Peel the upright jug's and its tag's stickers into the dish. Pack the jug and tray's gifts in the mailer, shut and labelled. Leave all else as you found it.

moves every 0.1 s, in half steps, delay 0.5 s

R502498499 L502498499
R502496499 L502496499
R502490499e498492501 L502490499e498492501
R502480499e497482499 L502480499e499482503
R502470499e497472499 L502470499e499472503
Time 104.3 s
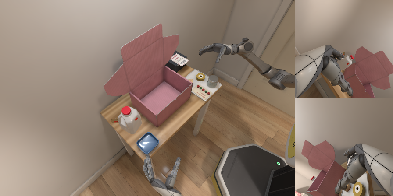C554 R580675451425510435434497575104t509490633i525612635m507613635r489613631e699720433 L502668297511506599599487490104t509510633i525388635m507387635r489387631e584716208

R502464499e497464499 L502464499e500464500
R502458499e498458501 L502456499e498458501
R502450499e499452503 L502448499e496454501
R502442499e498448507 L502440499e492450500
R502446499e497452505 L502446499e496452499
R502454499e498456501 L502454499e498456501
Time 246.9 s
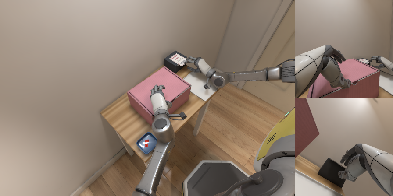C554 R550697458440550563465414536026t515529634i526572635m507572635r489543571e658653389 L508667374532571563543548424063t512488634i525409635m507409635r488407631e473640242

Lt500497500i500505500m500504500r500505500
Lt500497501i500505500m500504501r500505500
Lt500497501i500505500m500504501r500505500
Lt501497500i500505500m500505500r500505500
Rt501504500i500498500m500498500 Lt501495500i500505500m500506500r500505500
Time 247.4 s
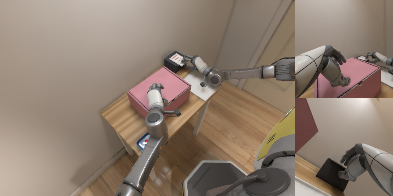C554 R546697461440550563466413536026t515529634i526572635m507572635r489543571e654653392 L507666375532574559538547420050t513482633i525416635m507416635r488415631e471637243

Rt501506500i500495500m500495500 Lt501495500i500505500m500506500r500505500
Li500505500m500505500r500505500
Rt501505500i500495500m500495500 Lt501496500i500505500m500506500r500505500
Rt501505500i500495500m500495500 Lt501496500i500505500m500506500r500505500
Ri500495500m500495500 Lt501495500i500505500m500506500r500505500
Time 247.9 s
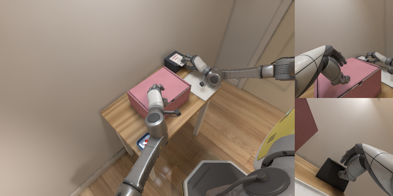C554 R546697462441550563465414536026t515529634i526572635m507572635r489543571e654653392 L507666375532574559538547421038t514478634i525424635m507423636r489423631e471637243

Rt501504500i500495500m500495500 Lt501496500i500505500m500506500r500505500
Rt501504500i500500499m500501500 Lt501496500i500505500m500506500r500505500
Rt501504500i500501499 Lt501496500i500505500m500506500r500505500
Rt501504500m500501499 Lt501495500i500506500m500506500r500505500
Rt501504500 Lt501495500i500506500m500506500r500505500
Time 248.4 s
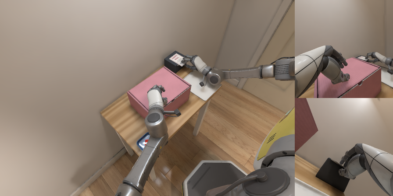C554 R546697462441550563465413536011t516538634i526565636m507565635r489543571e654653392 L507667375532574559538547421023t515471634i525432636m507432636r489430631e471637243

Rt500502499i499499500m500497499 Lt501495500i500506499m500505499r500505500
Rt500505498i499497500m500495499r500501498 Lt501496500r500505500
Rt500505497i499496499r500500497 Lt501496500i500503500r500504500
Rt500506498i500496499m499494498r500500497 Lt501496500m500501500
Rt500506498i500496499r500500497 Lt501496500
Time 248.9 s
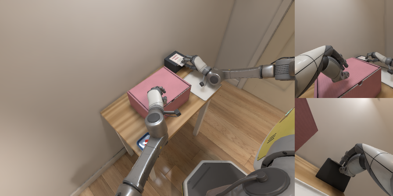C554 R546697462441550563465414536006t517543634i526565635m507565635r489543571e654653392 L507667375532574559538547420009t516465634i525440636m507441636r489438631e471637243

Rt500507498i499495499m499493497r500500497 Lt501496500
Rt500507497i499495498r500500497 Lt500499500
Rt500508497i499494498m500492497r500500497 Lt500495498i499504498m500501499
R502498497t500508497r500501497 L496496502497504505500t501491497i499506498m500503499
R503490495t500508497r500501497 L483492507489512512500t501491497
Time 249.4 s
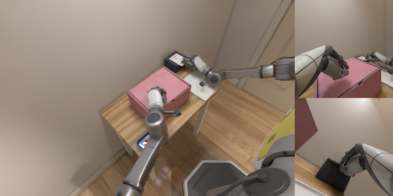C554 R546696462440550563466413536001t518547633i525564635m507564635r489543568e654653392 L507666375532574559538547421000t517459634i525445636m507445635r489444632e471637243

R503482495t499508497r500501497 L466488513482520519500t500497499i499502499m500501500
R505478493t499508497i499494498 L459488513480524522500t500498499i499502499
R506476492t499508497r500501498 L459486513480526522500
R509474491t499508497 L462486512478524521500t500497499
R507470493t499507497r500502499 L462486512478524521500t500497499
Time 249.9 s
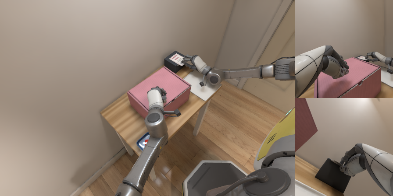C554 R546696462440550563466413536000t518548633i526563635m507563635r489544564e654652392 L506666375531576557536547419000t518456634i525446636m507446635r489444632e467632245

R507464493t499507497 L461488514480524522500
R507456490t499508497 L461488514480524522500t500497499
R509450487t499508497 L464488514478524521500t500497499
R507442483t499508497 L464486514477524523500
R502436477t499507497 L464488514478524524500
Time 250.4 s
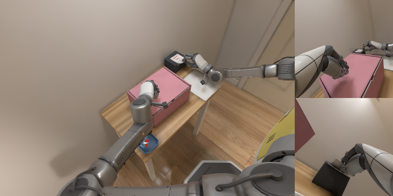C554 R547691461441550563465414537000t518548633i525561635m507560634r489546560e659652391 L496665378526590536509535407000t517456634i525445635m507446635r489444631e453601260

R490428466t498507497 L464488514480524522500
R476422454t498507497 L464490514480524522500
R466418444t498507497 L468488511482520519500
R460422438t498507497 L482492505489512512500
R456432430t498507497 L496496499
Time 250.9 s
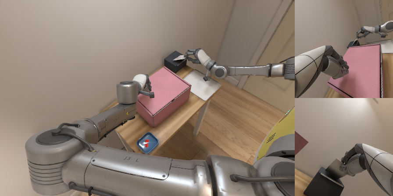C554 R548679458441551563465414537000t518548633i525561635m507560634r489547560e666651388 L485663382513598515483517403000t517456634i525445635m507446635r489444631e454571279

R451446424500502500500t498507497
R447462419498502499500t498507498e448528476
R443478414498502496500t498507498e443526477
R443486411498504496500t498507497e436526473
R439488409497504498500t497507497e430528468
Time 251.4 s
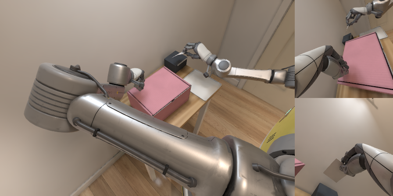C554 R541659446440551562465414537000t518548632i525561635m507560634r489547560e662660378 L477661384500600500467500406000t517456634i525445635m507446635r489444631e461556293

R439490409497502498500t497507497e428526464
R439490409498502496500t497507497e425524460
R439490409496502495500t497507497e423520456
R442490408495502497500t497507497e422516455
R447494419497502498500t497507498e432504479
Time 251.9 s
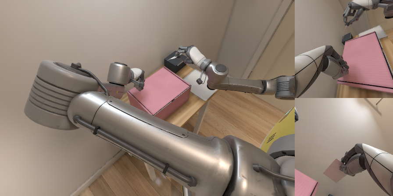C554 R527652424443553563464415540000t518548633i525561634m507560634r489547560e647667370 L478661384500600500467500406000t517456634i525445635m507446635r489444632e461555294

R457504443t497507498e451496504
R470514467t497507497e468492514
R476520478t497507497e476490520
R483522483t497507497e482490522
R491528489t496507497e492494514
